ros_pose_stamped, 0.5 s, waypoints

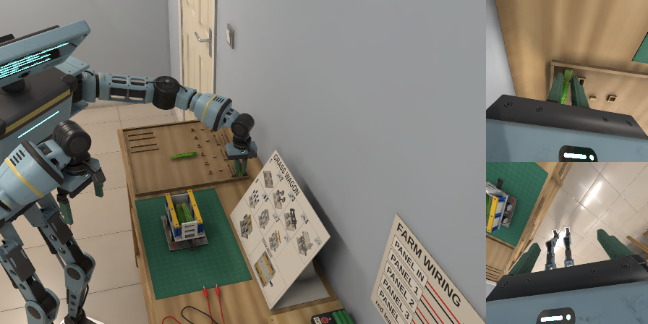R 458 -196 330, 0 0 -100, 0 -100 0, 110. L 592 501 25, 0 0 -100, -79 -61 0, 17. Base. Camera 1217 -944 1220, -32 74 -59, 91 42 5
right_pose: {position: {x: 0.4583, y: -0.1956, z: 0.3299}, orientation: {x: -1.000, y: 0.001, z: -0.001, w: 0.001}}
right_gripper: {position: 0.1100}
left_pose: {position: {x: 0.5924, y: 0.5009, z: 0.0251}, orientation: {x: 0.897, y: -0.442, z: 0.000, w: 0.002}}
left_gripper: {position: 0.0165}
base: {forward: 0.0000, left: 0.0000, turn_left: 0.000}

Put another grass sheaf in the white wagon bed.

right_pose: {position: {x: 0.4583, y: -0.1956, z: 0.3304}, orientation: {x: -1.000, y: 0.000, z: -0.001, w: 0.001}}
left_pose: {position: {x: 0.5921, y: 0.4808, z: 0.0726}, orientation: {x: 0.899, y: -0.437, z: 0.005, w: -0.008}}
left_gripper: {position: 0.0003}
